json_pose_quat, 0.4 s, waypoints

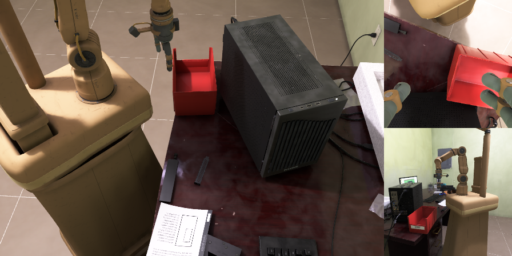R 252 -90 304, 0 0 -100, 40 92 1, 70, tips 0 -45 122, 10 39 119, -10 39 119. Camera -209 -744 958, 41 48 -78, 75 -66 -1
{"arm": {"position": [0.252, -0.090, 0.304], "rotation": [0.001, 0.202, 0.979, 0.003], "gripper": 0.070, "thumb": [0.000, -0.045, 0.122], "index": [0.010, 0.039, 0.119], "middle": [-0.010, 0.039, 0.119]}}

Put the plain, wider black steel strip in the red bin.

{"arm": {"position": [0.230, -0.127, 0.274], "rotation": [0.001, 0.346, 0.938, -0.002], "gripper": 0.049, "thumb": [0.000, -0.032, 0.109], "index": [0.010, 0.029, 0.109], "middle": [-0.010, 0.029, 0.109]}}
